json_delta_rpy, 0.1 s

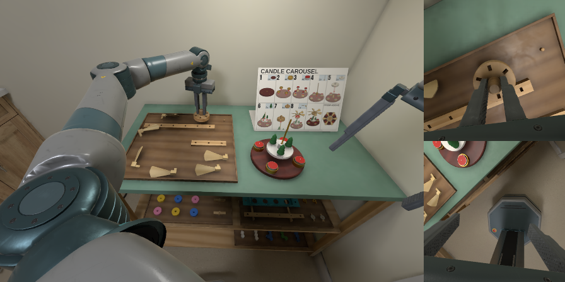R 454 -44 310, -10 25 -96, -20 -95 -22, 128. L 651 572 77, 1 0 -100, 38 -93 0, 23. Base. Head 40 43. Camera 120 56 564, 56 47 -68, 64 -77 0

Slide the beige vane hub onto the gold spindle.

{"left": {"position": {"x": -0.2, "y": -8.6, "z": 21.8}, "grip": 0.00}}
